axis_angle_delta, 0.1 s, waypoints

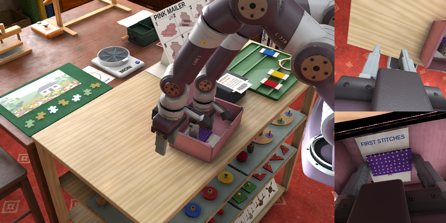R 466 33 824, 0 0 -100, -2 -100 0, 94. L 465 259 965, 14 -1 -99, -3 -100 0, 40. Base. Camera 64 900 1689, 41 -66 -63, -85 -52 0

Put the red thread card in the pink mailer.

right position: -0.1 -0.1 0.5; rotation: -0.33 -0.40 0.86 0.6
left position: 0.0 0.0 0.0; rotation: 0.91 0.35 0.23 0.4
base: 0.0 -0.1 0.0
